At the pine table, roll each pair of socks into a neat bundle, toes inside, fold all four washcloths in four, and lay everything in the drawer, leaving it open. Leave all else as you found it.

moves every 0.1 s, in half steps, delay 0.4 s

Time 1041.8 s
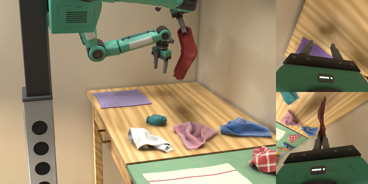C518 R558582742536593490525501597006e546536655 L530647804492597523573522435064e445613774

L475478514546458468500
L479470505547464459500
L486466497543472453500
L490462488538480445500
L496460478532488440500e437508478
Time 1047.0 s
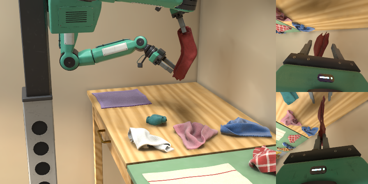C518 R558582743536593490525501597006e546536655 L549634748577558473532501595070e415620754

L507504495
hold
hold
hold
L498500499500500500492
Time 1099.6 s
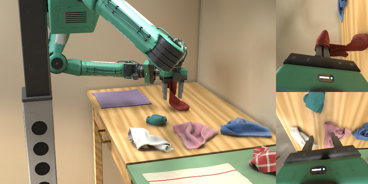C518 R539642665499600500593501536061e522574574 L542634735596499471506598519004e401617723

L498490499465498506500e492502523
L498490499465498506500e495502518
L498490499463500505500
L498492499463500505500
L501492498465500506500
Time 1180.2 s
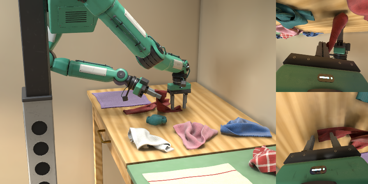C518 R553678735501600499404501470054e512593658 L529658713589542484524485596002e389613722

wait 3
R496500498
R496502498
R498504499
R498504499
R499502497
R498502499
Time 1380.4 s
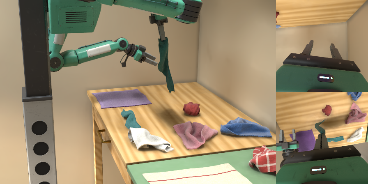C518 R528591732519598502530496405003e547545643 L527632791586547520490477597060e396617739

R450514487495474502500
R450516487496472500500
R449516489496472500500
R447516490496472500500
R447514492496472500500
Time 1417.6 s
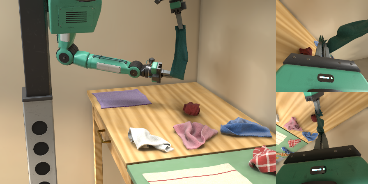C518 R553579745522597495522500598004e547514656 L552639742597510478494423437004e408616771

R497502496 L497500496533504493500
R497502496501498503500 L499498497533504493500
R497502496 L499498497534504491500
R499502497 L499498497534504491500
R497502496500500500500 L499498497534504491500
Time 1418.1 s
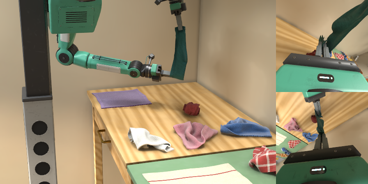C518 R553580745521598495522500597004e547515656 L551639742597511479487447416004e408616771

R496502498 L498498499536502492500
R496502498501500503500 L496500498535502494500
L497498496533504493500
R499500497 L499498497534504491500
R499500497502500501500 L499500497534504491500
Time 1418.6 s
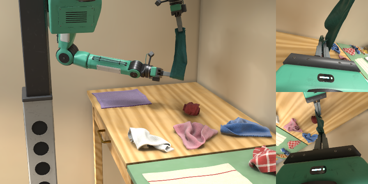C518 R553582745520598495522500598004e547516655 L552639742597510478481477405004e408616770

R497500496501500503500 L497500496533504493500
R497500496 L497498496533504493500
R497500496501500503500 L499498497536504492500
R497500496 L499498497536502492500
R497502496 L498500499533502493500
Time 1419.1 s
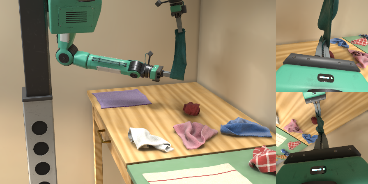C518 R553583745518598496522500598004e547517655 L552639742597510478477509403004e408616770

R496504498501500503500 L497500496533504493500
R498502499 L496500498536504492500
R498502499 L498498499534504491500
R498502499 L499498497534504491500
R498502499 L499500497534504491500
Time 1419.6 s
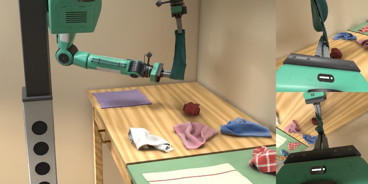C518 R553584745516599496522500598004e547519655 L552639742597511479476540412004e407616770

R498502499501498503500 L498500499535502494500
R497502496 L498500499535502494500
R499502497 L498498499534504491500
R498502499 L497500496534504491500
R498502499501500503500 L497500496536504492500
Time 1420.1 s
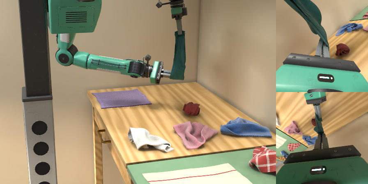C518 R553585746515599496522500597004e547519655 L552639742597510478477565428004e407616769

R496502498 L496500498536504492500e502502492
L498500499533504493500
R498500499 L497500496533502493500
R498500499502500501500 L497498496534502491500
R499500497 L497500496534504491500
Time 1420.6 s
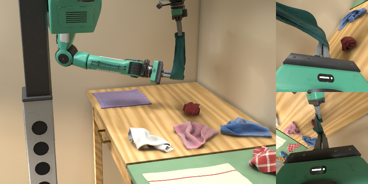C518 R553587746513599497522500598004e547521655 L552639742597511478481588456004e407617767

R499500497501500503500 L499500497535504494500
L499500497535504494500
R497500501 L498500499536504492500
R498500499 L496502498534504491500e498506470
R497500496502500501500 L496500498534504491500e499506472
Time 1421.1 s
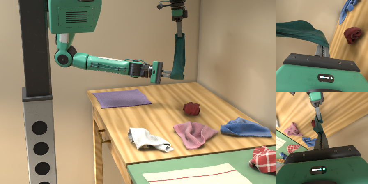C518 R553588746512599498522500598004e547522655 L552639742597510478486598486004e407617766

R497500496501500503500 L497500496533504493500e500504479
R498500499 L497500496535502494500
R500502500 L498500499533502493500
R498500499 L498500499521502495500
hold
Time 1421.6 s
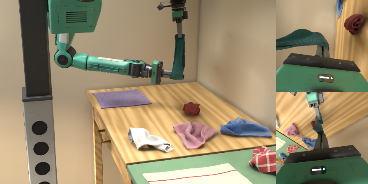C518 R553589746510599498522500598004e547523655 L552639742597510478494598518004e406618761

hold
hold
hold
hold
hold
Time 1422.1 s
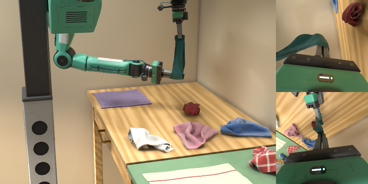C518 R553590747510599497522500598004e547524655 L552639742597511479497593536004e406618760

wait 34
R498500499 L498498499514502496500
R500504500502500501500 L498498499527504492500
R498506499 L497500496532506492500
R498504499e498500504 L497500496533504493500
R498504499e498498504 L499500497533504493500
R498504499501500503500 L498498499533504493500
R496506498 L498498499532502492500
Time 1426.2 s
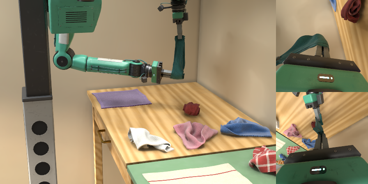C518 R553592747509600498522500598004e547525656 L552639742597510478502587549004e406619756

R498504499 L498498499532502490500
R498504499 L497498496533504493500
R498504499 L497498496533504493500
R497504501501498503500 L498498499534504491500
R497504501 L499500497532504492500
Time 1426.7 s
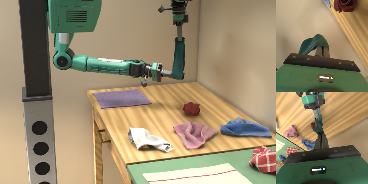C518 R553594747508600498522500597004e547525656 L552639742597510478510568573004e406619753

R498504499 L499500497532502492500
R498506499 L499498497533502493500
R498504499 L497498496533504493500
R498504499 L498498499533504493500
R500504500 L498498499533504493500
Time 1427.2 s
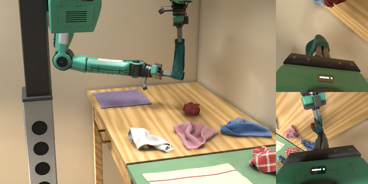C518 R553596748507600499522500598004e546527656 L552639742597510478516542589004e406619751

R500504500 L499498497533504493500
R500502500 L499498497533504493500
R500504500 L498498499533504493500
R500504500 L496498498533504493500
R500504500 L496500498532504495500
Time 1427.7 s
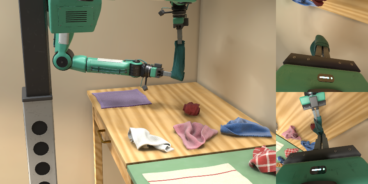C518 R553598748507600499522500598004e546528657 L552639742597511478521516597004e406619752

R501504498 L499500497532504495500
R500506500 L499498497533504493500
R500508500 L499498497533504493500
R498508499 L497498496533504493500
R498508499 L497498496533504493500
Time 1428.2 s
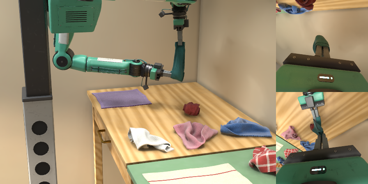C518 R554600749507600499522500598004e546529658 L552639742597512478524482595004e406618755

R498506499 L497500496531504494500
R499502497 L498498499520502497500e506502514
L498498499
hold
hold
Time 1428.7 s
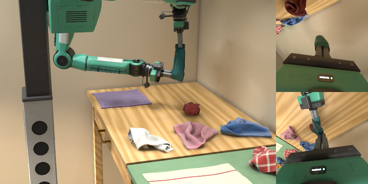C518 R554602750507600499522500598004e545531659 L552639742597513478526453585004e406618759

hold
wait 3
R498502499500502500500 L499498497515502497500
R500504500 L499498497530504495500
R499506502 L499498497535506494500
R500506500501500503500 L497498496535506494500
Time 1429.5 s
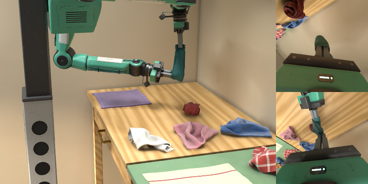C518 R554603750507600499522500598004e545531658 L552639742597514478526451583004e406618760

R500506500 L499498497534506495500
R502504501 L499498497532504495500
R500504500 L497498496533504493500
R500506500 L496500498535506494500
R501506503 L498498499534506495500
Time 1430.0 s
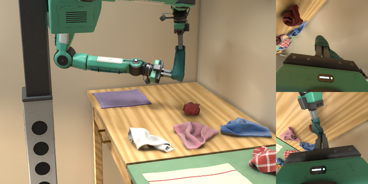C518 R555605750505600499523500597004e545533659 L552639742596516478527428564004e406618760

R500506504502500501500e496504512 L499498497532506495500
R500508504e496500512 L499498497533506493500
R500508504e495502509 L499498497533506493500
R500508504e494510511 L499498497533506493500
R498508504 L499498497533506493500
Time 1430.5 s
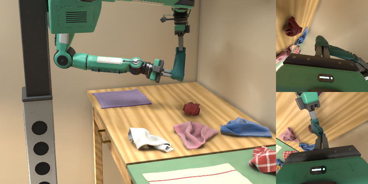C518 R555607752505600499523500597004e544534661 L552639742596518478525411538004e406618761

R498510504 L497500496534506495500
R498510504501498503500 L497498496532506495500
R499512502 L499498497533508493500
R499512502 L498498499533508493500
R499512502 L498498499533506493500
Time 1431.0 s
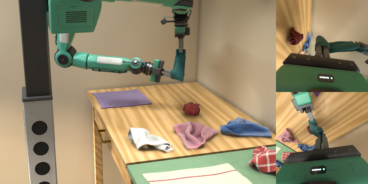C518 R556610754505600499523500597004e543536663 L552639742596519478521403507004e407617763

R497510501 L497498496533506493500
R498510499 L497498496533508493500
R498510499 L499498497532506495500
R498506499 L499498497520504497500
hold
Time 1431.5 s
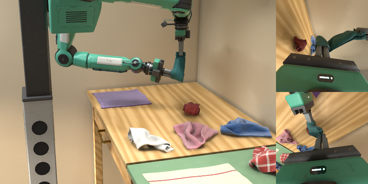C518 R556614755503600499522500597004e542538665 L552639742596520478514404477004e407617766

hold
hold
hold
hold
R496508503 L497498494
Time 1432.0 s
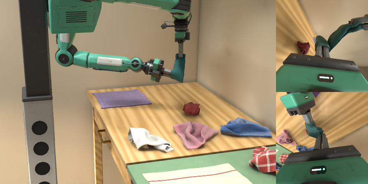C518 R556616755503600499522500598004e541539665 L552639742595521478511408462004e407617767

R496518507 L495498488503498499500
R496524507 L494498486
R495522504 L495498484
R495524502 L498498483e501504480
R495526502 L497498485e501506478
R494526499 L495498484e499504481
R493526496 L493498483e499502484
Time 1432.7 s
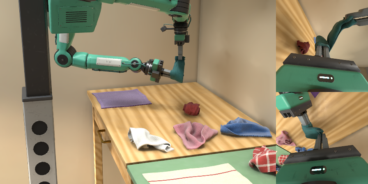C518 R555621757503600499522500597004e539543668 L551639740596521479511408462004e406617763

R491526495 L493498483e500502487
R492524494 L495500484e501502489
R496514495 Le504502493
hold
L498498495
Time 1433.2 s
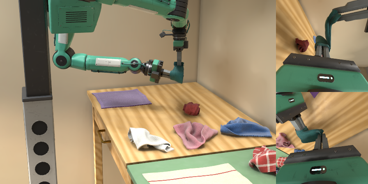C518 R554628757503600499522500598004e537546669 L550638736596520479511408462004e405618759

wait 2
R496502498
R496510498
R498514499
R498514499
R498514499
